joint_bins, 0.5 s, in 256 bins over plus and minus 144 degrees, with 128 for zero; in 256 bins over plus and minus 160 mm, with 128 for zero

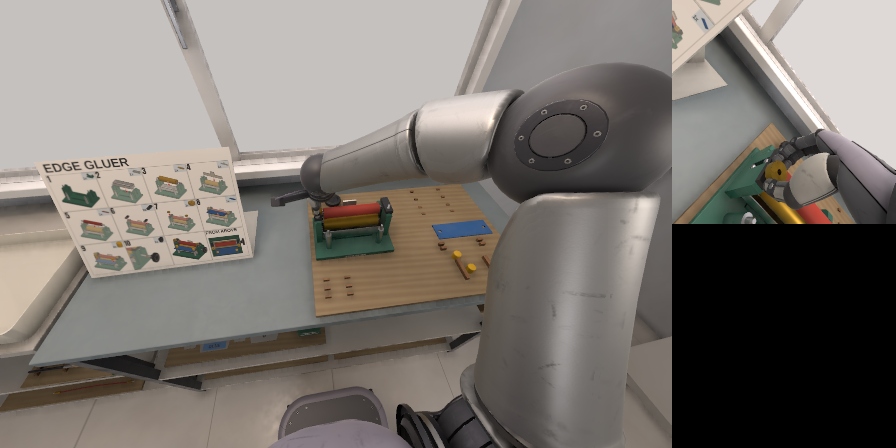R joints 147 9 31 104 -75 -34 77, 536 -23 922, -1 0 -100, 100 -2 -1, 19, tips 12 24 104, 20 55 105, 5 55 105, -8 36 47. Torso joints 659. Base. Head -8 49. Camera 128 -12 1330, 65 -10 -75, -15 -99 0

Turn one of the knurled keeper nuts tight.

119 114 125 104 151 95 156 12 128 127 129 128 129 129 128 129 129 128 128 128 128 128 128 128 128 128
